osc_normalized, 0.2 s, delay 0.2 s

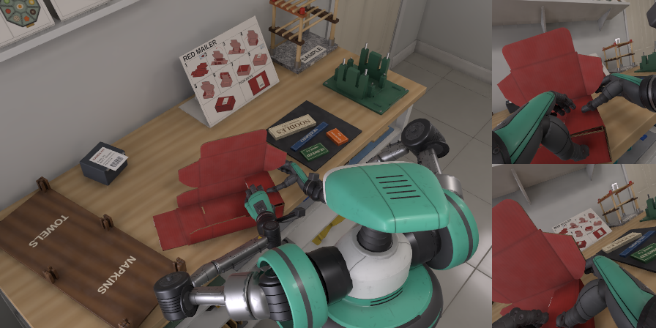R 567 -22 97, 48 80 -35, 88 -44 19, 93, tips 15 -7 124, 21 96 127, 4 106 125, -12 107 122, -27 103 103. L 487 33 79, 50 -39 -77, -86 -14 -49, 73, tips 14 -1 124, 21 -89 125, 4 -90 125, -12 -90 121, -27 -90 109. Base. Camera -444 531 1330, 64 -29 -71, -42 -91 0

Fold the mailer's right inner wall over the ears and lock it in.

[0.000, 0.000, 0.000, 0.000, 0.000, 0.000, -1.00, 0.008, -0.001, -0.002, 0.002, 0.022, -0.003, 0.000, 0.000, 0.000, 0.000, 0.000, 0.000, 0.000, 0.000, 0.000, 0.000, 0.000, 0.000, 0.000, 0.000, 0.000, -0.19, 0.003, -0.008, 0.002, 0.000, 0.000, 0.000, 0.000, 0.000, 0.000, 0.000, 0.000, 0.000, 0.000, 0.000, 0.000, 0.000, 0.000, 0.000]
